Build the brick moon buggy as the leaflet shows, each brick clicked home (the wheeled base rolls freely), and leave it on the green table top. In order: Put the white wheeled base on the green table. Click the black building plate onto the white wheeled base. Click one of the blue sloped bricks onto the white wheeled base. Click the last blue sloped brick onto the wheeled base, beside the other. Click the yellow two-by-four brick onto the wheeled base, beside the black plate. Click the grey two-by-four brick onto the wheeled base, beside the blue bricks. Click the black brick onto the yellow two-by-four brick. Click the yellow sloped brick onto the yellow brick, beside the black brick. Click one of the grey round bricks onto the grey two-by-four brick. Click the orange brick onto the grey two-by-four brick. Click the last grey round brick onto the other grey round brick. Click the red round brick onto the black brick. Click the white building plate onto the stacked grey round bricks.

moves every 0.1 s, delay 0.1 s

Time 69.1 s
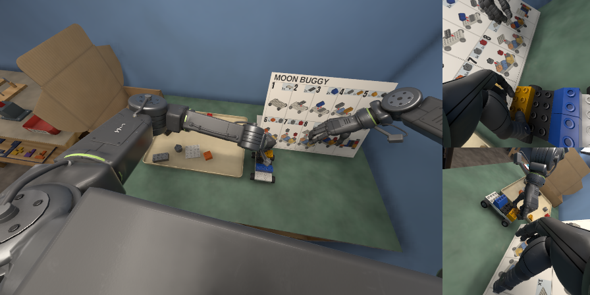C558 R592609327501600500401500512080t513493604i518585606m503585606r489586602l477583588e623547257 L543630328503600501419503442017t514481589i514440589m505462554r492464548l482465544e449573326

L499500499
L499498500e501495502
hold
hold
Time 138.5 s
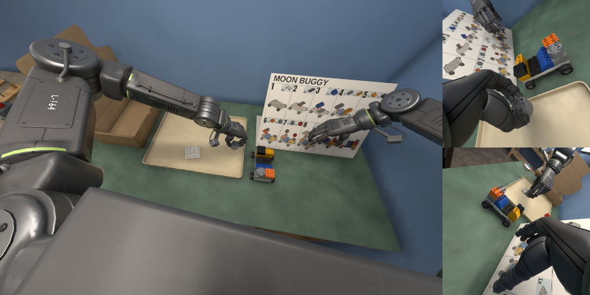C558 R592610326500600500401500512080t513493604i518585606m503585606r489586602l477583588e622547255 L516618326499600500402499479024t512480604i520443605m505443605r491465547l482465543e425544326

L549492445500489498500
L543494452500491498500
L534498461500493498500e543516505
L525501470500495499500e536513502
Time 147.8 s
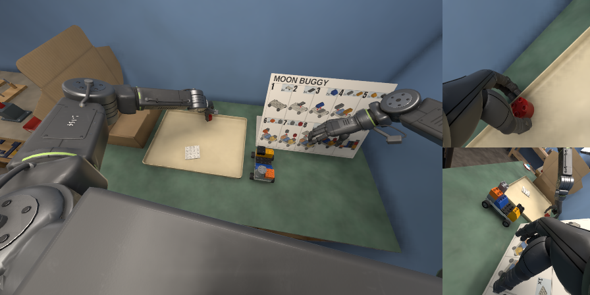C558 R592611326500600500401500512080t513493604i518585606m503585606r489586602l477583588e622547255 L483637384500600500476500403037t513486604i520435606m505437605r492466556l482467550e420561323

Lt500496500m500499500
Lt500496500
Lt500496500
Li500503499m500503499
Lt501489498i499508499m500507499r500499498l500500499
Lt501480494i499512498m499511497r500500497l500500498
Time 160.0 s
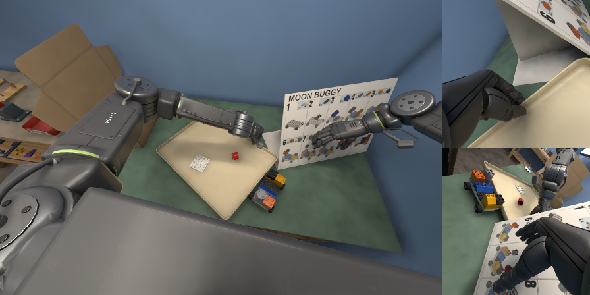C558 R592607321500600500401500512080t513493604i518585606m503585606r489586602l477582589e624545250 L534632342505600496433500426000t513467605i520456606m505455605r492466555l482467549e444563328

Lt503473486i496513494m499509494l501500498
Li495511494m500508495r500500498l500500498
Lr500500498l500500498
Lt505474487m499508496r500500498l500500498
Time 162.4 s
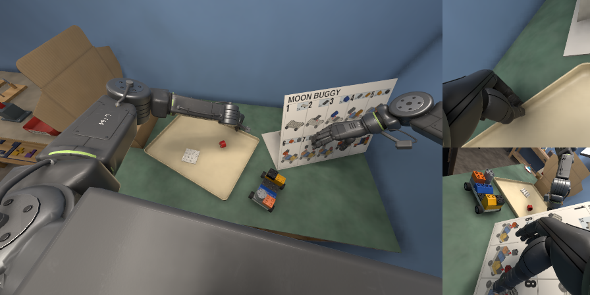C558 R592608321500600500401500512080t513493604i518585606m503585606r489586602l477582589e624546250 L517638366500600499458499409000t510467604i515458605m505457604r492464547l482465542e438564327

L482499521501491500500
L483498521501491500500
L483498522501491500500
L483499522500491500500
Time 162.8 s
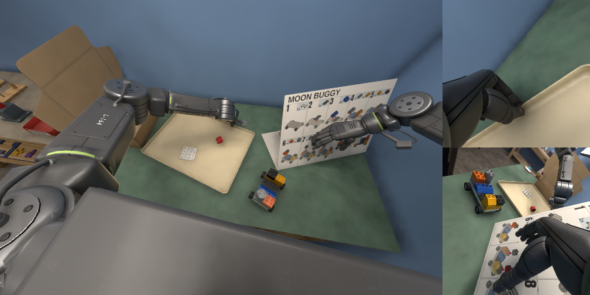C558 R592608321500600500401500512080t513493604i518585606m503585606r489586602l477582589e624546250 L512638373500600500467500406000t510467604i515458605m505456604r492464547l482465542e437564327

L482499522500491500500
L482499521500491500500e502498501
L483498519500492500500
L485498518500492500500
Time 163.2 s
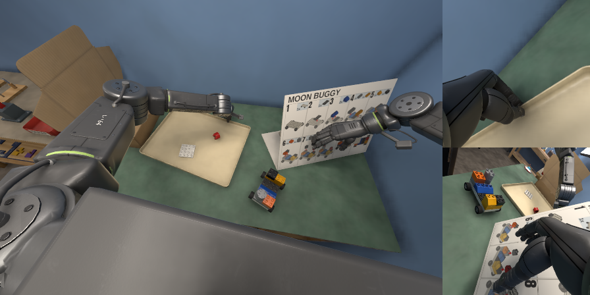C558 R592608321500600500401500512080t513493604i518585606m503585606r489586602l477582589e624546250 L506638380500600499476499403000t510467604i515459605m505456604r492464547l482465542e437564327

L487499515500493500500
L490499512501495500500
L492499508501496500500
L494499505
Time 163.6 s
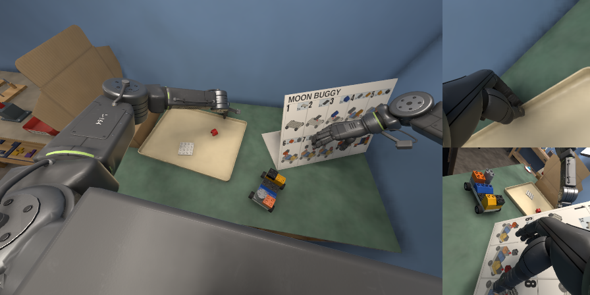C558 R592608321500600500401500512080t513493604i518585606m503585606r489586602l477582589e624546250 L503638385500600500483500401000t510467604i515459605m505456604r492464547l482465542e437564327

hold
L498499501
hold
hold
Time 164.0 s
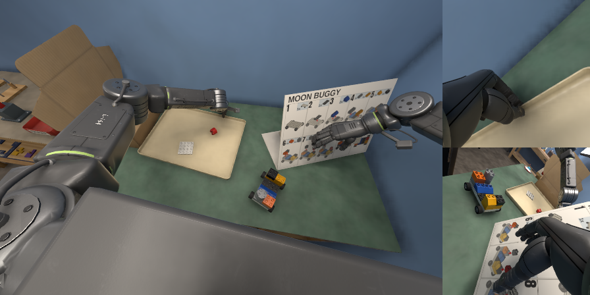C558 R592608321500600500401500512080t513493604i518585606m503585606r489586602l477582589e624546250 L502638387500600500485500401000t510467604i515459605m505456604r492464547l482465542e437564327

Li501513494
hold
Li500512494m500508496
Lt506473486i497509496
L500498499
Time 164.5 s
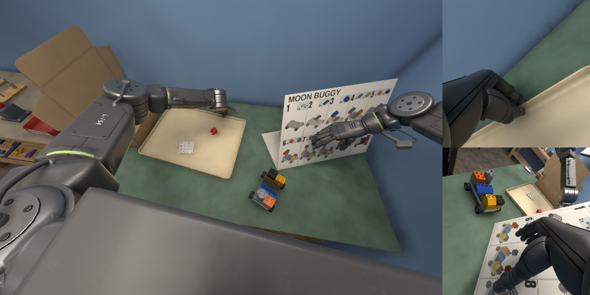C558 R592608321500600500401500512080t513493604i518585606m503585606r489586602l477582589e624546250 L502638387500600500485500401000t512467604i521458605m506456605r492464547l482465542e438564327

Lm498510495
L500498499i497512495m498511494
hold
hold
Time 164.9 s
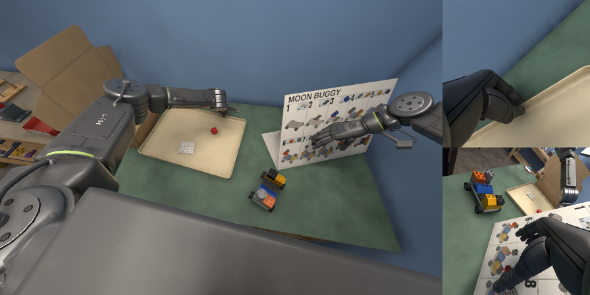C558 R592608321500600500401500512080t513493604i518585606m503585606r489586602l477582589e624546250 L502638386500600500484500401000t512466604i517457606m508456605r492464547l482465542e438564327

L500498498500498500500t508466478i497519490m496516490
L501498498500497500500t508464476i497521489m496517489
L502498497500494500500t508462475m497518489
L503498497500492500500i495517491m498517490
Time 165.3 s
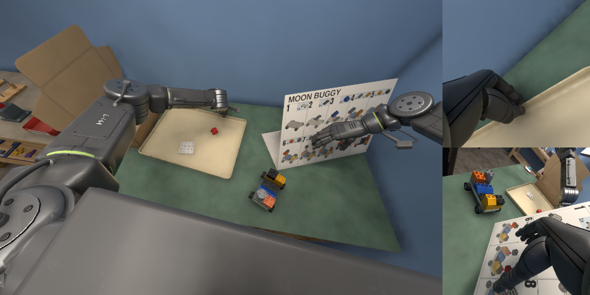C558 R592608321500600500401500512080t513493604i518585606m503585606r489586602l477582589e624546250 L502638386500600500487500401000t512466604i520458605m505456605r492464547l482465542e438564327

L504498496500490500500
L504498496500490500500
L504498496500490500500
L504498496500491500500
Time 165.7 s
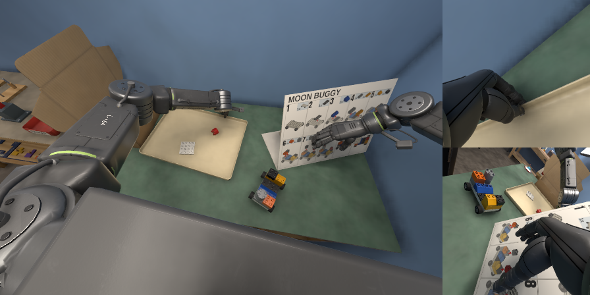C558 R592608321500600500401500512080t513493604i518585606m503585606r489586602l477582589e624546250 L504638385500600500498500400000t510466604i520459605m505455605r492464547l482465542e441565327

L503498497500492500500
L502499498500494500500
L501499498t511462475i495515493
hold
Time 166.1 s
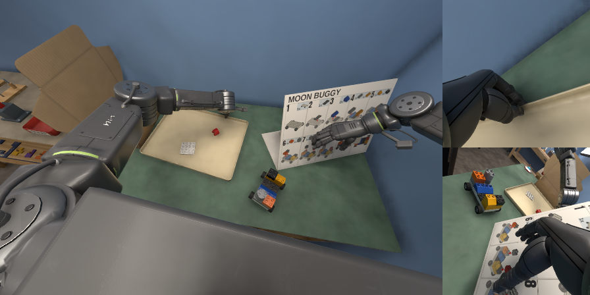C558 R592608321500600500401500512080t513493604i518585606m503585606r489586602l477582589e624546250 L505638385500600500505500400000t510466604i520459605m505454605r492464547l482465542e443565327

hold
Lt512462475i495514493m499519488
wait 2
L499498499t507479491i498507497m499511495
L499497499t500501500i500501500m500501500
Li500499500m501499500
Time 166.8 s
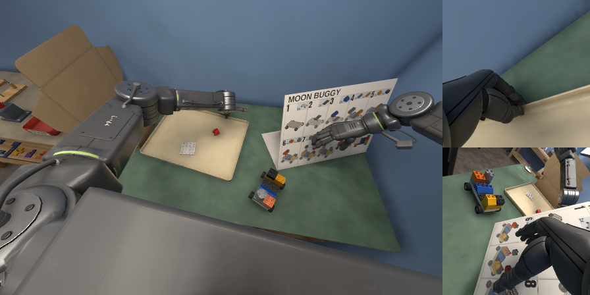C558 R592608321500600500401500512080t513493604i518585606m503585606r489586602l477582589e624546250 L505637385500600500505500400000t509467604i521460605m504454606r492464547l482465542e443565327

Lt501501500i500498501m501498500
Lt501500499i500498500m500498499
Lt501501499i500497500m500497499
Lt502508499i500488500m500493499r500501503l500501503
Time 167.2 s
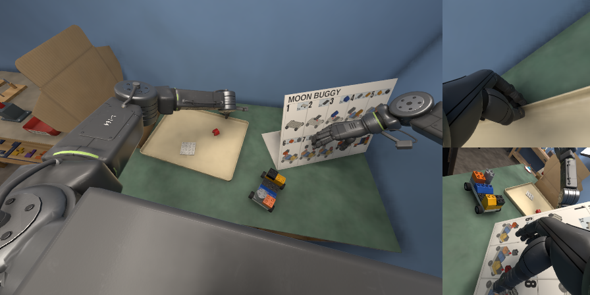C558 R592608321500600500401500512080t513493604i518585606m503585606r489586602l477582589e624546250 L505637385500600500505500400003t510469604i520457605m505451605r492464547l482465542e443565327

Lt503514500i500484500m500488500
Lt502517501i500483500m500485500r500502506l501502505
Lt501511501i499487500m500490500r500501503l500501502
L499497499l501502503
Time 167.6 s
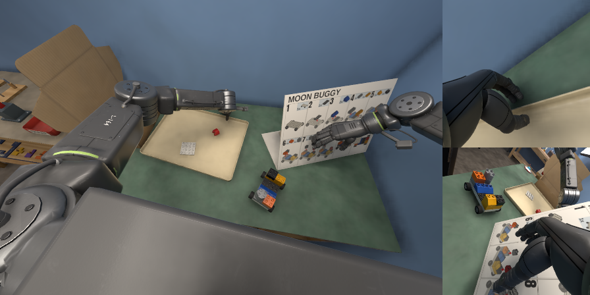C558 R592608321500600500401500512080t513493604i518585606m503585606r489586602l477582589e624546250 L505637385500600500505500400035t512485604i520439605m505436605r492466552l482467547e443565327

L498493499t500501500r500500502
L498485499i500499500e499489503
L500479498500499499500l500500501e498487503
L506475490498498496500r500500502
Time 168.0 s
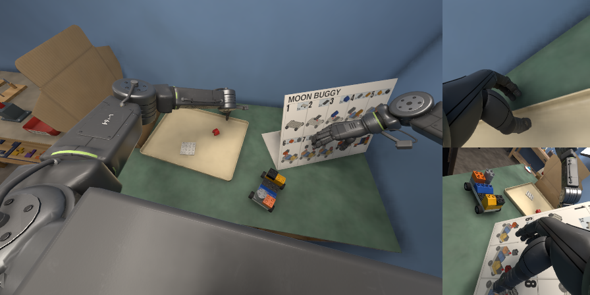C558 R592608321500600500401500512080t513493604i518585606m503585606r489586602l477582589e624546250 L505633385500600500506500400039t512486604i520435605m505435605r492466554l482468549e442563328

L514473480495496492500
L524472467491494487500l500499501
L533471456489492482500
L539472448487491479500e497498500
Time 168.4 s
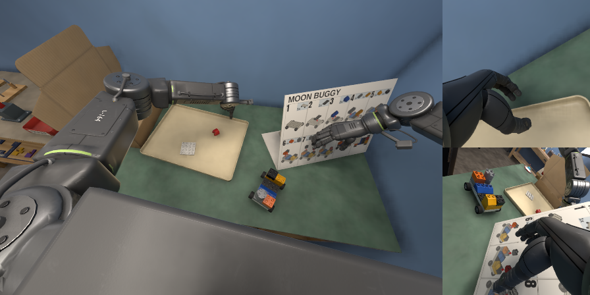C558 R592608321500600500401500512080t513493604i518585606m503585606r489586602l477582589e624546250 L512625376512599493511492401038t512486604i520435605m505435605r492466555l482467550e440560328

L542473444487490478500e500500500
L543474443486490477500e500504499
L543475442486489476500e503508499
L543476441486489475500e504512498
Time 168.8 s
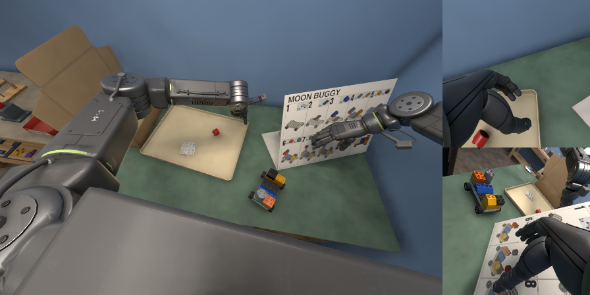C558 R592608321500600500401500512080t513493604i518585606m503585606r489586602l477582589e624546250 L526617359537591483517475405038t512486604i520435605m505435605r492466555l482467550e440561328

L543477441487489475500e508513498
L540479446488491477500
L535482452490492480500
L527486462492494484500
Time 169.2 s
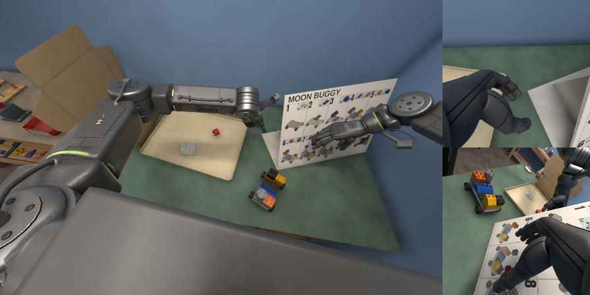C558 R592608321500600500401500512080t513493604i518585606m503585606r489586602l477582589e624546250 L540610341560576477519458411038t512486604i520435605m505435605r492466555l482467550e442565328

L521489470494495487500
L514492479496497491500
L508495487497498494500
L504497493
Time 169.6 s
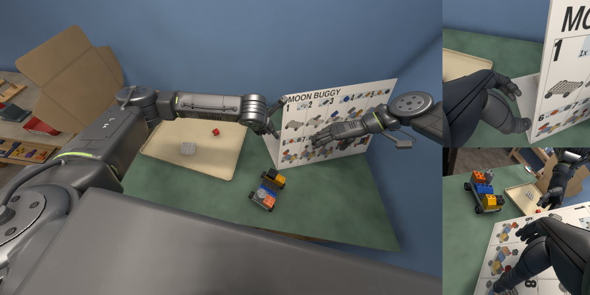C558 R592608321500600500401500512080t513493604i518585606m503585606r489586602l477582589e624546250 L546607333570568476518451415038t512486604i520435605m505435605r492466555l482467550e445568327

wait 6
L498500499
hold
hold
L502503498t500495500i500505500m500504500
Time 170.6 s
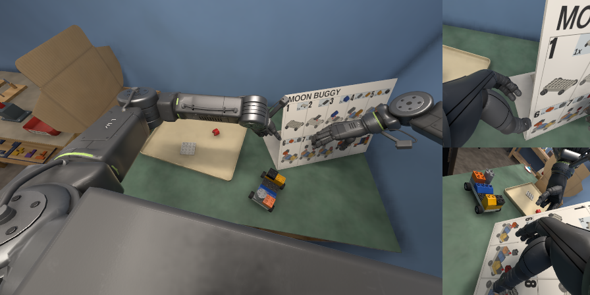C558 R592608321500600500401500512080t513493604i518585606m503585606r489586602l477582589e624546250 L547606333570567476518450415038t512486604i520435605m505435605r492466555l482467550e445569327

L506506496
L511511494t500495500i500505500m500504500
L515514493t500496500i500503500m500504500
L517516492t501491498i500505499m500504499r500500499
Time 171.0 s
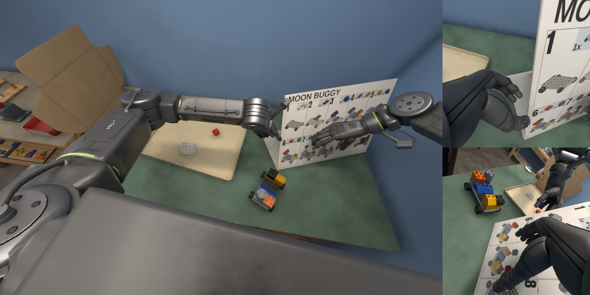C558 R592608321500600500401500512080t513493604i518585606m503585606r489586602l477582589e624546250 L549609332570567476518450415029t512481604i520441605m505439605r492466555l482467550e448571326

L517516492t500499500i500501500m500501500r500501500
L514514493t501493498i500505499m500504499r500500499e516506497
L510511495t502483495i499509498m500509498r500500498l500500498
L506506496t500499500i500501500m500501500r500500501l501500500
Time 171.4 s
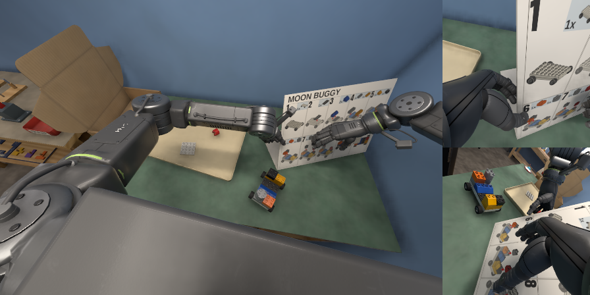C558 R592608321500600500401500512080t513493604i518585606m503585606r489586602l477582589e624546250 L555614330570567475518450415018t513475603i520445605m505444604r492466555l482467550e453573325

Lt499508502i500495501m500497501r500500501l500500501
Lt498513503
Lt499507502
hold
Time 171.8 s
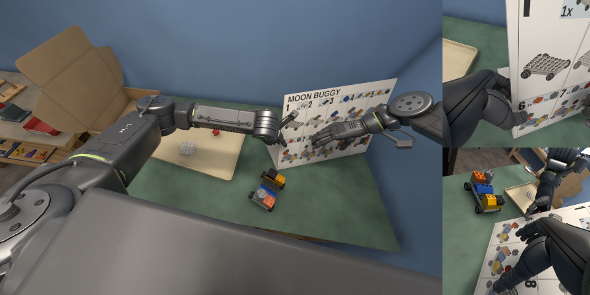C558 R592608321500600500401500512080t513493604i518585606m503585606r489586602l477582589e624546250 L556615329570567476518450415023t512479604i520443605m505443605r492466555l482467550e454573325

Lt501500500
Lt501494499i500502500m500502500
Lt500492499i500505500m500504500
Lt500495500
Lt500497500i500505500m500504500
Lt500497500i500505500m500504500
